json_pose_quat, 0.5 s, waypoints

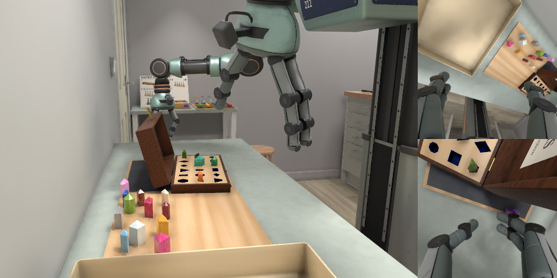R 457 -509 103, -2 12 -99, 93 36 3, 32, tips 0 -25 145, 12 24 147, -12 24 147. L 363 281 279, 0 -26 -97, 50 -84 22, 126, tips 0 75 145, 12 -74 147, -12 -74 147. Base. Camera 507 722 348, -17 -96 -21, -98 17 0
{"right": {"position": [0.457, -0.509, 0.103], "rotation": [0.040, -0.563, -0.824, -0.043], "gripper": 0.032, "thumb": [0.000, -0.025, 0.145], "index": [0.012, 0.024, 0.147], "middle": [-0.012, 0.024, 0.147]}, "left": {"position": [0.363, 0.281, 0.279], "rotation": [0.126, 0.958, 0.257, -0.034], "gripper": 0.126, "thumb": [0.000, 0.075, 0.145], "index": [0.012, -0.074, 0.147], "middle": [-0.012, -0.074, 0.147]}, "base": [0.000, 0.000, 0.000]}

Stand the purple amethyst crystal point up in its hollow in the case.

{"right": {"position": [0.516, -0.506, 0.100], "rotation": [0.018, -0.293, -0.954, -0.068], "thumb": [0.000, -0.025, 0.146]}}
